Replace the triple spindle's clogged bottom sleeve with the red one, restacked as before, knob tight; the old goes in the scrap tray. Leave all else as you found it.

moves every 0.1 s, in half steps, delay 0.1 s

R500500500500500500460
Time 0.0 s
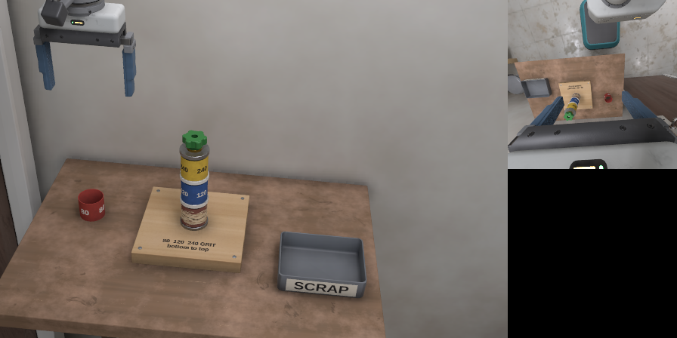C536 R443625460500600500400500508110e403564376

R507508510500516500460
R520520525500542500460
R535534541500568500460
R544542554500588500464
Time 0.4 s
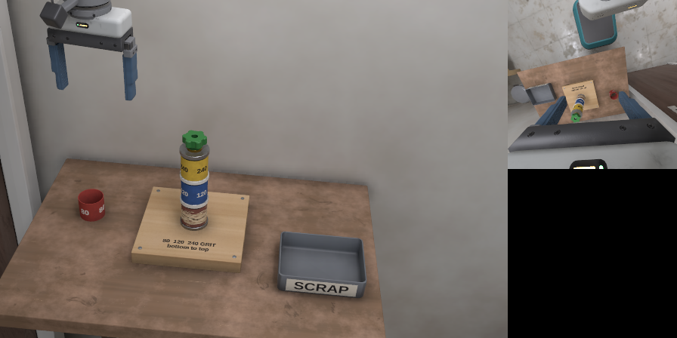C536 R447629465500600500407500536089e406564382

R547546558500596500500
R548548559502600499500
R549548558502600499500
R549548558500600500500
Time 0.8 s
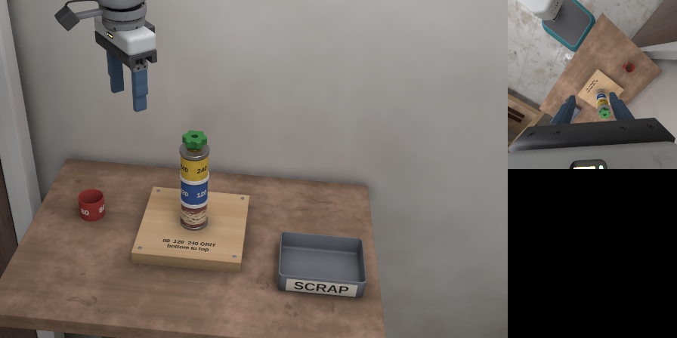C536 R458639477500600500455500590062e414567397

R549548561500602500500
R549548561502602499500
R548548559502600499500
R549548558502600499500
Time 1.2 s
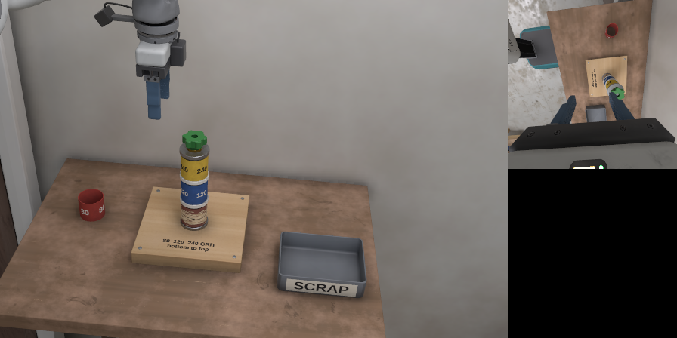C536 R468650491500600499529501596062e423573412

R547548558502598499500
R544544554502594499500
R538536546502580499500
R529528533500560500500
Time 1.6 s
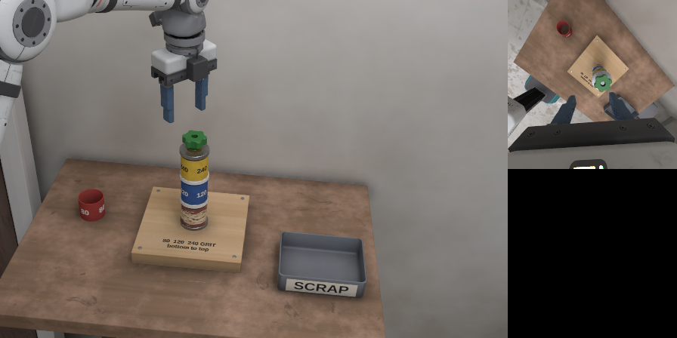C536 R478660502500600500583500556062e431581424

R517516520500536500500
hold
R500500500502502499500
hold
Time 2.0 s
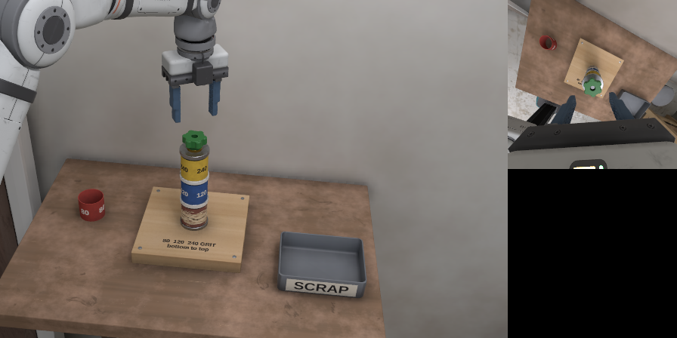C536 R480662505500600500591500542062e433583427

hold
R501512502
R500532503
R500546503
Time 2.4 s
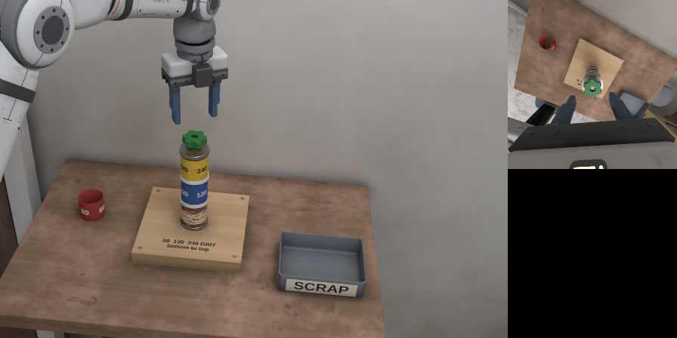C536 R480665505500600500591500542062e433584428

R501550504
R501544502
R500538500
R500524500
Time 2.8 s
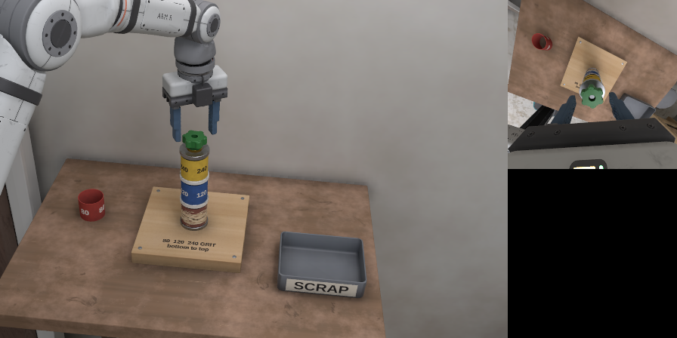C536 R480675506500600500591500542062e435586430

hold
hold
R500498500500502500470
hold
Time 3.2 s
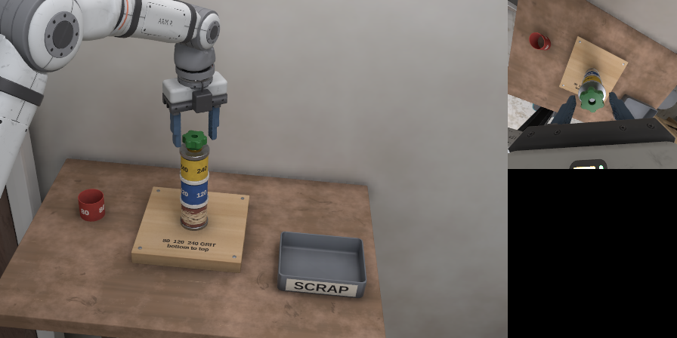C536 R480676506500600500591500542062e435586430

hold
R499500498
hold
hold
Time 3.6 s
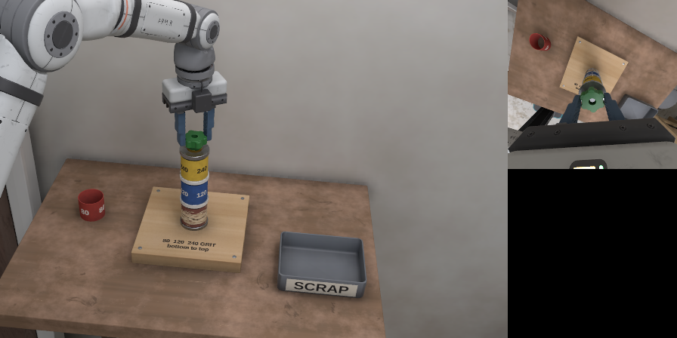C536 R480676506500600500591500541042e435586430

hold
hold
R500500500500486500500
R500500500500470500500
R500500500500448500500
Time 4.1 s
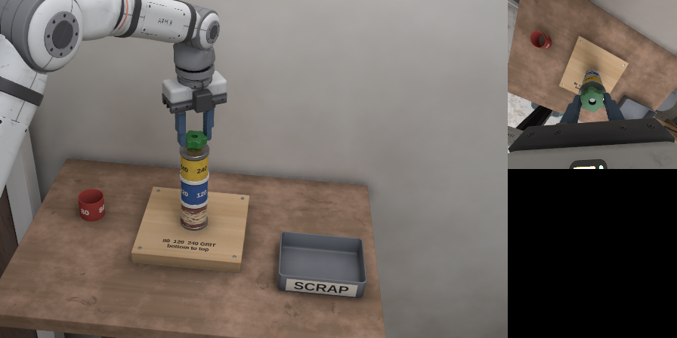C536 R480676506500600500586500551042e435586430

R500500500500430500500
R500500500500408500500
R502500499500392500500
R502500499500384500500
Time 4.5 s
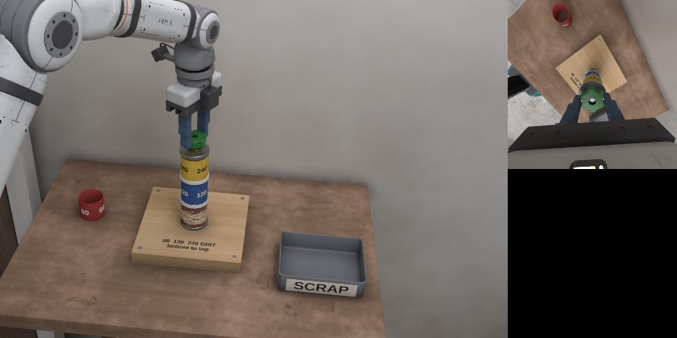C536 R480676505500600500538500593042e435586430

R503500500500382500500
R501500502500382500500
R501500502500382500500
R501500502500382500500
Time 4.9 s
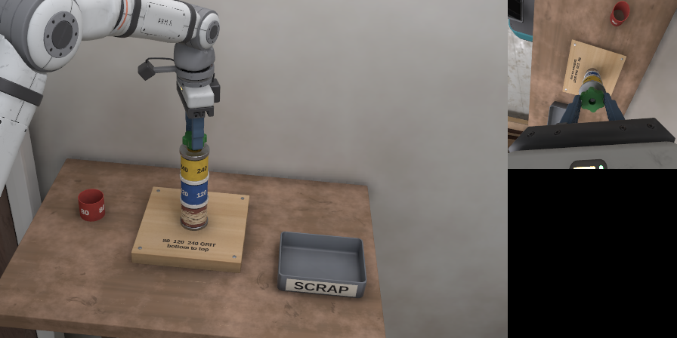C536 R480676505500600500453500588042e435586430

R501500502500382500500
R501500502500380500500
R501500502502380499500
R501500502502382499500
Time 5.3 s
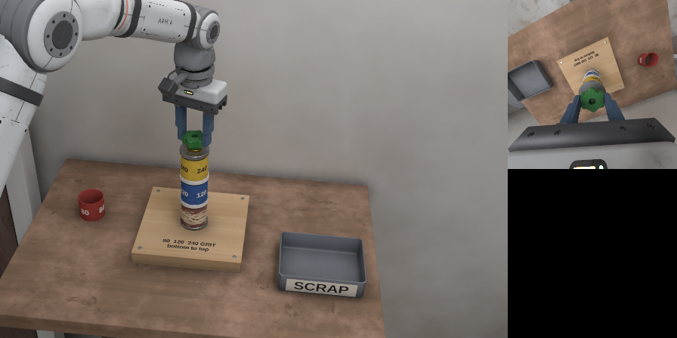C536 R480676505500600500402500519042e435586430

R501500502502382499500
R501500502502382499500
R500500503502382499500
R500500503502382499500
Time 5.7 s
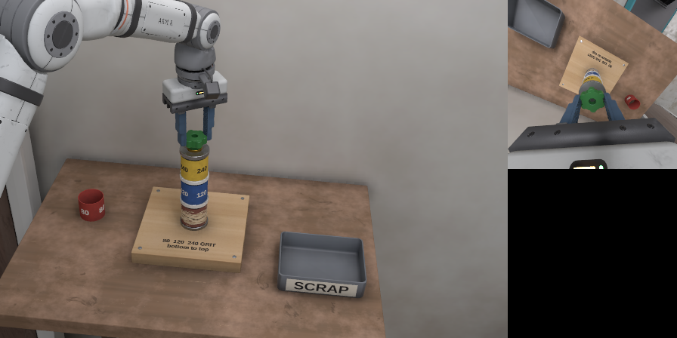C536 R480676505500600500423500437042e435586430

R500500503502382499500
R498500501502382499500
R498500501502380499500
R498500501502380499500
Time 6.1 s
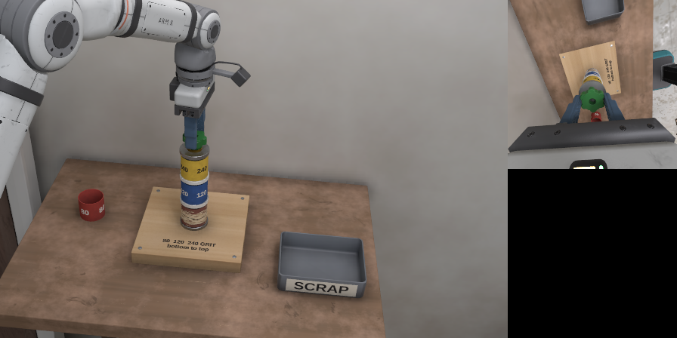C536 R480676505500600500500500400042e435586430

R498500501502384499500
R498500501502402499500
R500500500502426499513
R500500500502458499500
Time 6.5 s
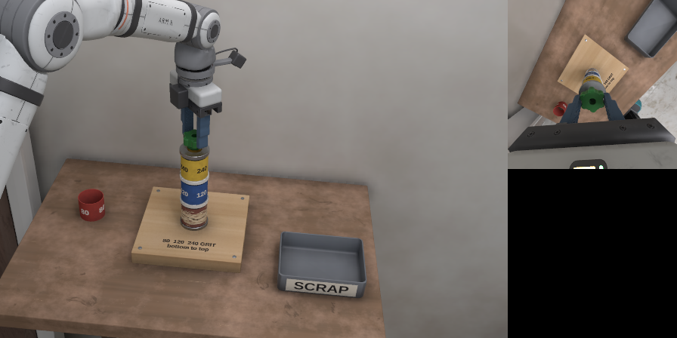C536 R480676506500600500566500425042e435586430

hold
hold
hold
hold
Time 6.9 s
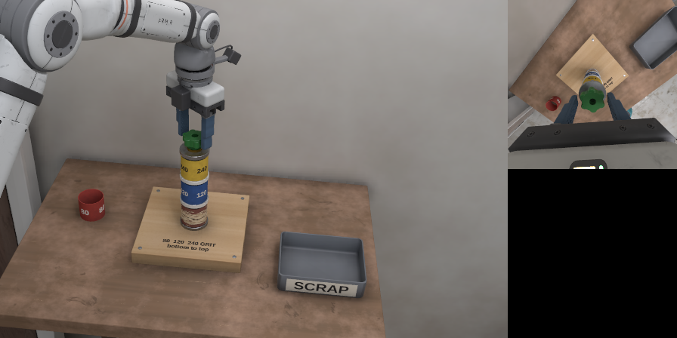C536 R480676506500600500571500429055e435586430

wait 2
R500500500500550500500
R500500500500598503500
R500500500500618503500
R500500500500620500500
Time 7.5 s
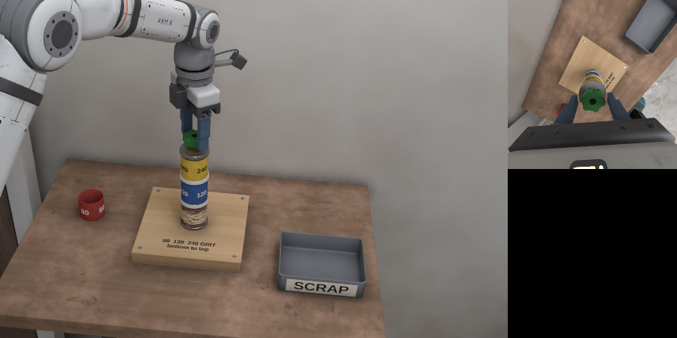C536 R480676506500600500532500405055e435586430

R499500498500620500500
R499498498500618500500
R500498500500618500500
R500500500500620500500
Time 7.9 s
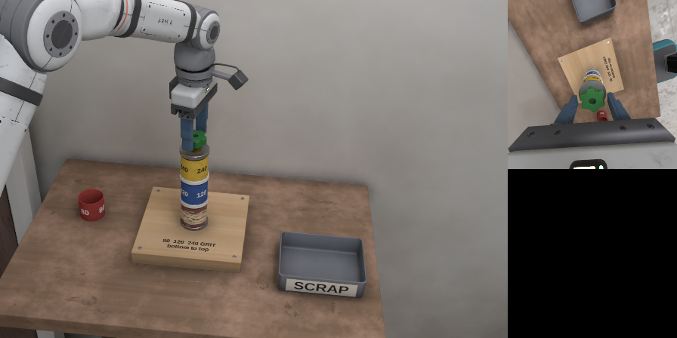C536 R480676505500600500446500416055e435586430

R500500500500620500500
R500500500501618502500
R500500500501618502500
R500500500498620501500
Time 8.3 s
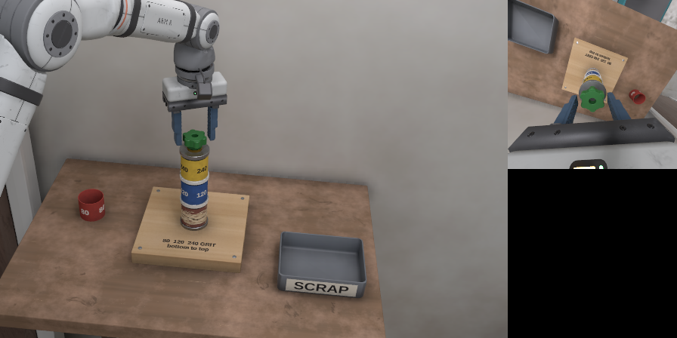C536 R480676506500600501401500489055e435586430

R500498500498620501500
R500500500500620500500
R499500498501620502500
R500500500501618502500
